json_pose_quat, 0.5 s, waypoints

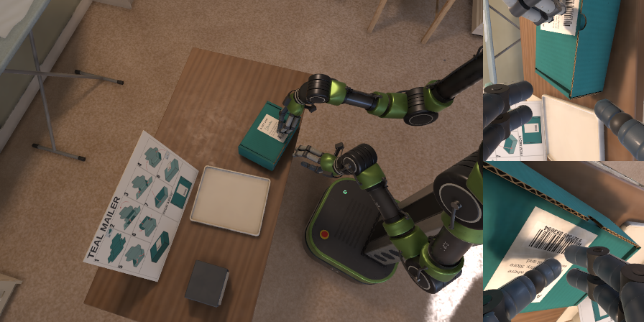R 537 30 95, 10 56 -82, -66 66 36, 3, tips 0 -10 145, 12 10 146, -12 9 147. L 415 121 140, 85 0 -53, -53 0 -85, 53, tips 0 36 146, 12 -34 147, -12 -34 146. Base. Camera 363 594 1197, 20 -32 -93, -86 -51 -1
{"right": {"position": [0.537, 0.030, 0.095], "rotation": [0.149, -0.322, 0.899, 0.256], "gripper": 0.003, "thumb": [0.000, -0.010, 0.145], "index": [0.012, 0.010, 0.146], "middle": [-0.012, 0.009, 0.147]}, "left": {"position": [0.415, 0.121, 0.140], "rotation": [0.345, -0.618, 0.617, -0.343], "gripper": 0.053, "thumb": [0.000, 0.036, 0.146], "index": [0.012, -0.034, 0.147], "middle": [-0.012, -0.034, 0.146]}, "base": [0.000, 0.000, 0.000]}

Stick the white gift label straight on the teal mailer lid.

{"right": {"position": [0.524, 0.030, 0.088], "rotation": [0.149, -0.322, 0.899, 0.257], "thumb": [0.000, -0.011, 0.146], "index": [0.012, 0.009, 0.147]}, "left": {"position": [0.414, 0.121, 0.140]}}
